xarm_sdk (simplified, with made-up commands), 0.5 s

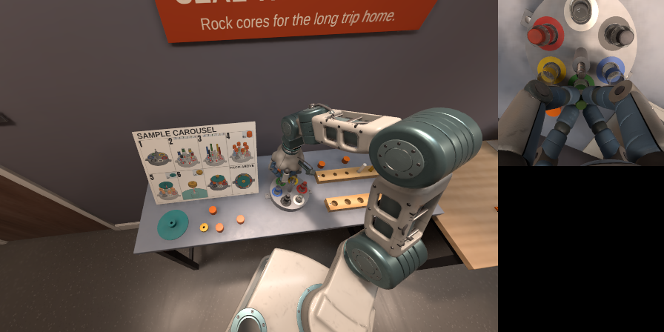R 409 284 90, 0 0 -100, -39 92 0, 13, tips 0 -15 158, 15 0 158, 0 17 158, -17 0 157. Base. Head 31 55. Camera 2 200 714, 49 29 -82, 51 -86 0
arm.set_servo_cartesian([409.4, 283.9, 89.6, -179.9, 0.1, -157.2])
arm.set_gripper_position(69)
arm.move_thumb(0.0, -15.2, 157.6)
arm.move_index(15.4, 0.0, 158.0)
arm.move_middle(0.0, 16.8, 157.8)
arm.move_ring(-16.8, 0.0, 157.1)
base.move(0.0, 0.0, 0.0)
head.move(30.7, 55.2)

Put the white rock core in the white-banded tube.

arm.set_servo_cartesian([452.8, 247.6, 137.1, -179.9, 0.2, -161.8])
arm.set_gripper_position(139)
arm.move_thumb(0.0, -23.1, 157.8)
arm.move_index(22.4, 0.0, 157.7)
arm.move_middle(0.0, 23.2, 158.0)
arm.move_ring(-22.7, 0.0, 157.1)
